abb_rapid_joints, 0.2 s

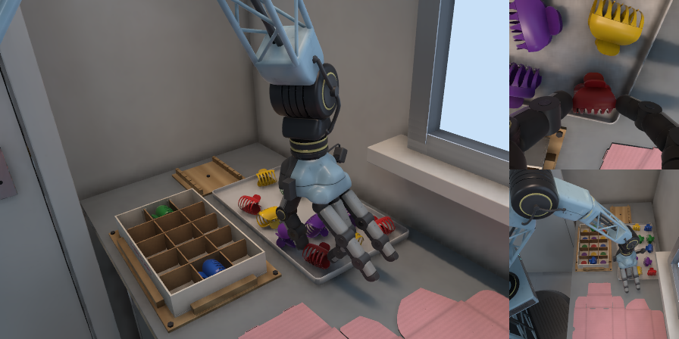R joints 17 34 4 113 -11 34 101, 639 -161 47, -3 -7 -100, -26 -96 7, 43, tips 0 -34 176, 30 122 159, 0 33 178, -30 123 159. Torso joints 458. Base. Camera 47 -392 527, 77 45 -46, 47 -88 -8
MoveAbsJ [17.1,34.3,4.3,112.9,-11.5,34.0,101.3], vmax, fine, tool0;
g_MoveTo 43.4;
Set_thumb [0.0,-34.0,175.8];
Set_index [30.3,122.3,159.2];
Set_middle [0.0,32.6,177.9];
Set_ring [-30.3,122.5,158.8];
Set_torso [458.3];
Set_base [0.0,0.0,0.0];

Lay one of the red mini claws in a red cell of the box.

MoveAbsJ [17.1,32.5,4.6,112.6,-11.0,36.0,100.5], vmax, fine, tool0;
g_MoveTo 40.3;
Set_thumb [0.0,-33.0,175.4];
Set_index [30.3,121.5,160.0];
Set_middle [0.0,30.8,177.4];
Set_ring [-30.3,120.5,160.8];
